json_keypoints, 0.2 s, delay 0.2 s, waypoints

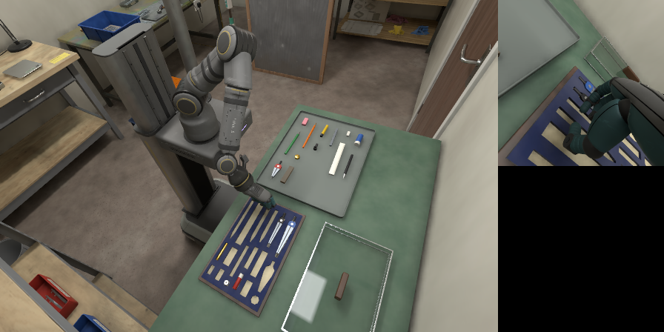R 395 -146 44, 0 0 -100, 100 -2 0, 10, tips 15 24 90, 14 55 91, 5 37 62. Base. Camera 628 -493 799, -37 49 -79, 87 49 -11
{"arm": {"points": [395.0, -145.3, 163.6, 379.7, -145.4, 43.7, 409.5, -146.1, 43.6], "thumb": [14.6, 23.7, 90.1], "index": [14.5, 55.3, 91.2], "middle": [5.4, 36.9, 62.1]}, "base": [0.0, 0.0, 0.000]}

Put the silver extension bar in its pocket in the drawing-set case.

{"arm": {"points": [419.6, -32.1, 163.6, 405.0, -27.3, 43.6, 435.1, -28.9, 43.7], "thumb": [14.6, 23.5, 90.1], "index": [14.1, 55.1, 91.1], "middle": [5.4, 37.0, 62.2]}, "base": [0.4, -0.4, 0.000]}
